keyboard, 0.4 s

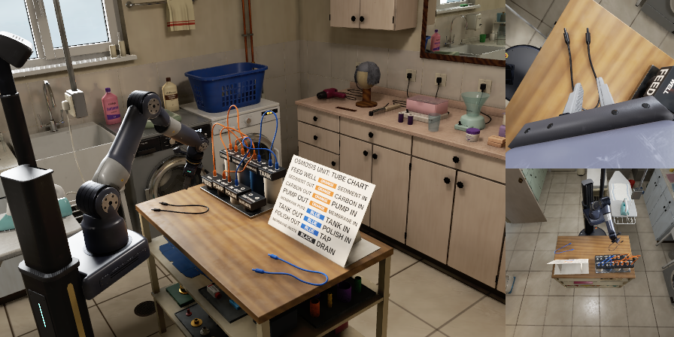R -340 813 1873, -35 92 19, 12 -16 98, 28. Base. Camera 935, -2 37 93, 100 6 0

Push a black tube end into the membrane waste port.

> a73 f50 w31 k4 e9 j15
